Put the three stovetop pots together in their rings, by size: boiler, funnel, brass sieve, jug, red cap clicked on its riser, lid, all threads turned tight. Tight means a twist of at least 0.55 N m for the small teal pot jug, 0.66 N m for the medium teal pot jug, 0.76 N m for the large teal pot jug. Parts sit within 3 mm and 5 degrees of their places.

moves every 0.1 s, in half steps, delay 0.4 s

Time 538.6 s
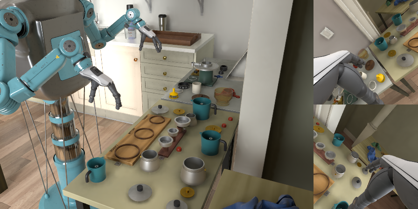C525 R450606484500600500592500461096t515488623i521606624m504606625e369592464 L486606662500600500408500539096t515512623i521394624m504394625e406596686

hold
R496506497500492500500 L501504493500504500500
R494518492500480500500 L503510479500512500500
R491528487500472500500 L507518461500520500500
R488530486500466500500 L511526445500528500500
R488532486500462500500 L512530438500534500500
R488534486500462500500 L513532436500536500500
R488534486500464500500 L512532434500536500500
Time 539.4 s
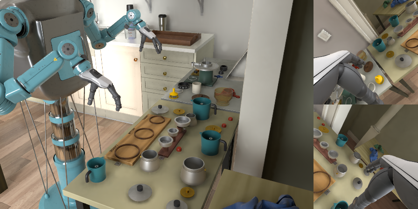C525 R449609483500600500596500470096t515488623i521606624m504606625e366591463 L486608659500600500410500544096t515512623i521394624m504394625e406596686

R488532484500464500500 L512532434500536500500
R488532484500464500500 L512530434499536498500
R488534486500462500500 L512530434497536499500
R488534486500462500500 L512532434498534501500
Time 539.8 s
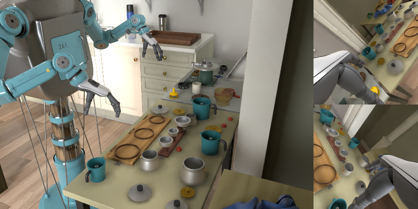C525 R446616480500600500600500497096t515488623i521606624m504606625e357588460 L489614645500600501424499565096t515512623i521394624m504394625e411595685

R488532484500464500500 L513532436500534500500
R488532484500464500500 L513532436499536498500e544512467
R488532486500462500500 L512532434499536498500
R490530485500464500500 L512532434500536500500
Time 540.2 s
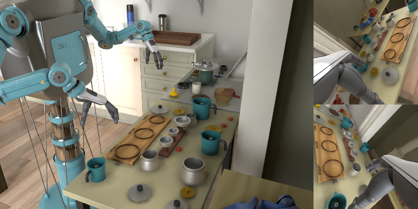C525 R444623477500600500597500525096t515488623i521606624m504606625e351585458 L491621631500600500444500583096t515512623i521394624m504394625e419595684

R491528487500468500500 L512530434500534500500
R494520492500478500500 L510526444498530501500
R496510497500490500500 L508520458498522501500
L504512476500514500500
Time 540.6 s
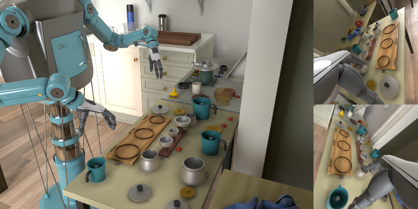C525 R441630473500600500587500550096t515488623i521606624m504606625e350583457 L494628617500600501467499594096t515512623i521394624m504394625e429597677

L502504490
hold
hold
hold
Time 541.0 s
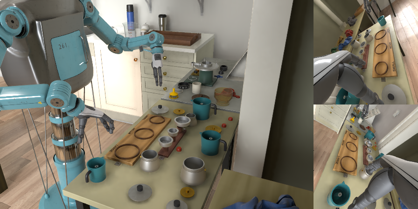C525 R440633472500600500580500561096t515488623i521606624m504606625e352584457 L496633606499600500486499599096t515512623i521394624m504394625e438598669

hold
R500498500
Re501504497 Le500508500
Re500508496 Le501514502
Re501512493 L499498498e504516503
Re501512493 Le507516505
Re501514493 Le507518505
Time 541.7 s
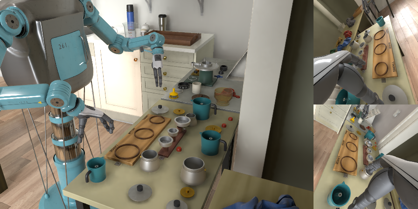C525 R440633472500600500580500561096t515488623i521606624m504606625e352584457 L496633606500600501488499599096t515512623i521394624m504394625e439599668

Re500516491 Le509520505
R500498500e502518490 Le509522505
Re502520490 Le512526505
Re503520487 Le513528505
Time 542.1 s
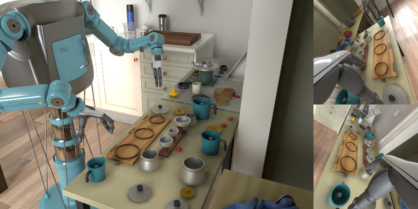C525 R440633472500600500580500561096t515488623i521606624m504606625e352586456 L496633606500600501488499599096t515512623i521394624m504394625e440602668

Re503522487 L500498500e515530504
R500498500e504524489 Le516530505
Re505524488 Le518530505
Re505524488 Le519530502
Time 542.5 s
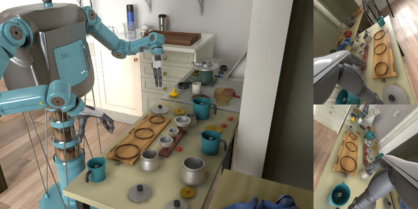C525 R440633472500600500580500560096t515488623i521606624m504606625e352590454 L496633606500600501488499599096t515512623i521394624m504394625e442606669

Re505524488 Le519530502
Re505524488 Le519528502
Re508524489 Le519528502
Re508524489 Le521528501
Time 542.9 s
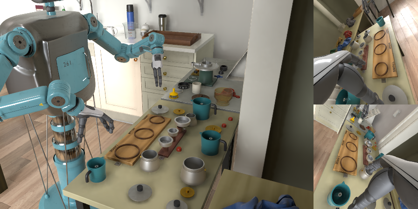C525 R440633472500600500580500560096t515488623i521606624m504606625e352595451 L496633606500600501488499599096t515512623i521394624m504394625e446613670

Re508524489 Le521528501
Re508524489 Le521526501
Re508524489 Le521526501
Re510524488 L500500500e522526500
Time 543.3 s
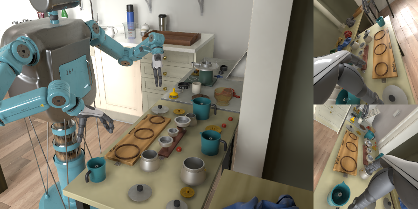C525 R440633472500600500580500560096t515488623i521606624m504606625e354600449 L496633606500600501488499599096t515512623i521394624m504394625e450619670

Re510526488 Le524526499
Re511526490 Le524526499
Re513526489 Le523526497
R500502500e513526489 Le525524497
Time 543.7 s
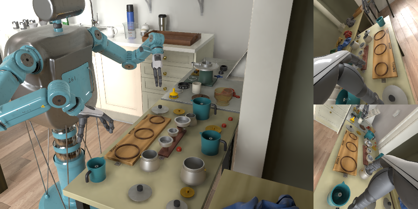C525 R440633472500600500580500560096t515488623i521606624m504606625e355605447 L496633606500600501488499599096t515512623i521394624m504394625e454624670

Re513526489 L500502500e525524497
Re512522492 Le521520498
Re510516493 Le517514498
Re509514496 Le513512498
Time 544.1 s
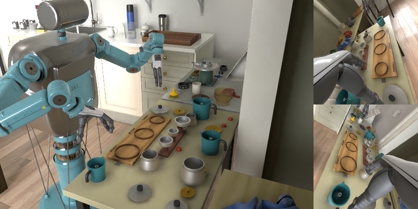C525 R440633472500600500580500560096t515488623i521606624m504606625e357610445 L496633606500600501488499599096t515512623i521394624m504394625e460630670

hold
Re505508497 Le506508499
R500502500 L500502500
hold
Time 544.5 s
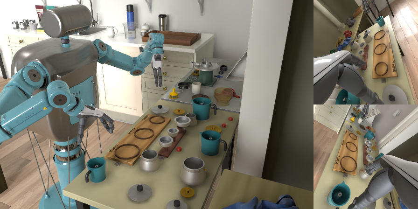C525 R440633472500600500580500560096t515488623i521606624m504606625e360615443 L496633606500600501488499599096t515512623i521394624m504394625e465634669

hold
hold
hold
hold
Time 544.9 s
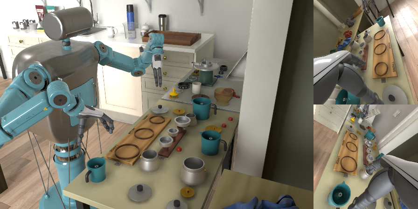C525 R440633472500600500580500561096t515488623i521606624m504606625e361617442 L496633606500600501488499599096t515512623i521394624m504394625e466635669

B503506499
B509518497
B517531494
L504504504498500501500 B522541492
B525547491
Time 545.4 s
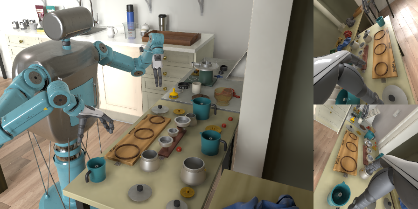C525 R440633472500600500580500561096t515488623i521606624m504606625e360617442 L496633606500600501488499599096t515512623i521394624m504394625e466635669

B524546491
B521540492
L499500498 B516529494
B509516497
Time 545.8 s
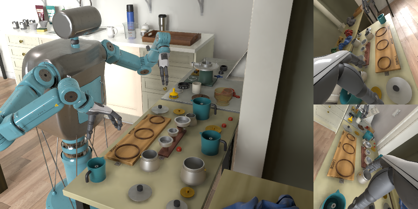C525 R449633479500600500581500559096t515488623i521606624m504606625e369617451 L507633612500600500489500599096t515512623i521394624m504394625e478635676

hold
hold
hold
hold
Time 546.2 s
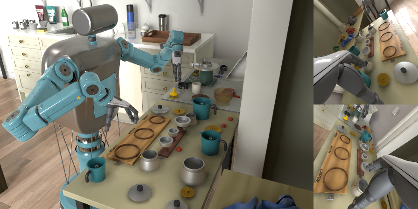C525 R463633491500600500582500557096t515488623i521606624m504606625e381617464 L524633622500600500492500600096t515512623i521394624m504394625e496635686

hold
hold
hold
E502493
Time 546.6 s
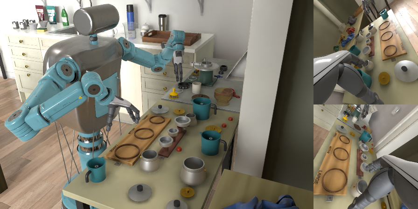C525 R463633491500600500582500557096t515488623i521606624m504606625e382617465 L524633622500600500492500600096t515512623i521394624m504394625e497635687

E508475
E513457
E514453
hold
hold
